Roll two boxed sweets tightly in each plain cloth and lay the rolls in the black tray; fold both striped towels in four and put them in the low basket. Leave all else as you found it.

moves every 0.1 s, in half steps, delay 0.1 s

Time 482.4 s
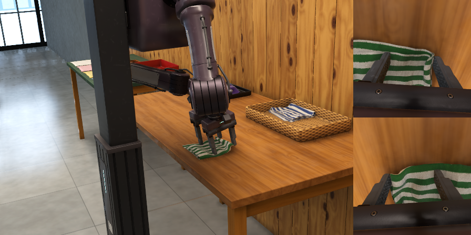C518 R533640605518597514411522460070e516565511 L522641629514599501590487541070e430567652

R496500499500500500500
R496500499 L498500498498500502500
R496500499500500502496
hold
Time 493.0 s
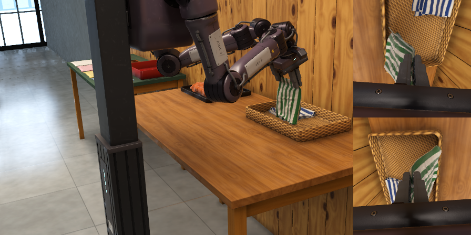C518 R604593631532593520416538462005e529570556 L594592656536593511584462538004e488568655

R552500519 L552500519
R552500519501500496500 L550502519501500496500
R552502519503500495500 L552502517501500494500
R550504517503500493500 L550504519503500493500
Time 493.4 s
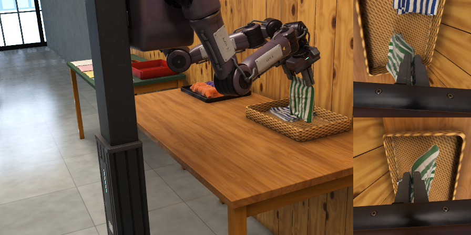C518 R615593635534591522417540462005e537566561 L605592660539591512583460538004e497564654

R548506518 L548504520
R548506516501502496500 L546506518501500496500e543472490
R544506516501500496500 L543506514501500496500
R539506513501500496500 L537508514
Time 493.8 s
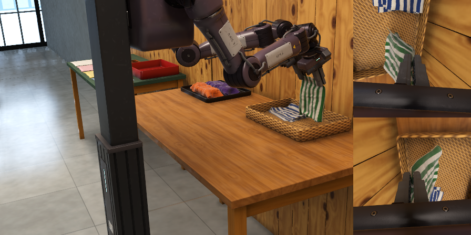C518 R627595639537590523418543463005e544562565 L616594664541590513582457537004e505559653

R533508512e521480525 L533506514501500496500
R528510511502500498500e518480523 L529508513501500496500
R525510512 L525510512
R522510508502500498500 L522510508
